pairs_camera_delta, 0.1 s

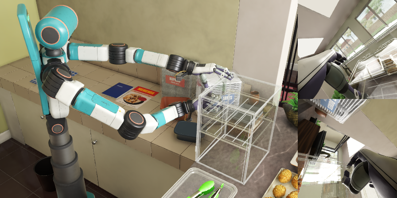R 349 28 1523, 82 26 -51, 48 -80 37, 0, tips 18 37 104, 19 58 104, 7 33 70, -8 29 64, -17 32 56. L 315 -65 1422, 66 72 20, -69 48 54, 93, tips 15 10 122, 21 -105 118, 4 -108 122, -13 -107 119, -29 -102 98. Camera 983, -3 -87 -50

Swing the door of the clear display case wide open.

R: position x=-8 y=-2 z=+9 rotation rx=-0.2 ry=-1.5 rz=-1.4 thumb thumb_x=+3 thumb_y=+18 thumb_z=-13 index index_x=+4 index_y=-17 index_z=-14 middle middle_x=+0 middle_y=+0 middle_z=+0 ring ring_x=+0 ring_y=+0 ring_z=-1 little little_x=+0 little_y=+0 little_z=+1 | L: position x=+1 y=+18 z=+11 rotation rx=+0.8 ry=-2.1 rz=+3.2 grip=-6 thumb thumb_x=+0 thumb_y=+0 thumb_z=+0 index index_x=+1 index_y=+3 index_z=+2 middle middle_x=+1 middle_y=+22 middle_z=+4 ring ring_x=+0 ring_y=+3 ring_z=+1 little little_x=+0 little_y=-1 little_z=+0
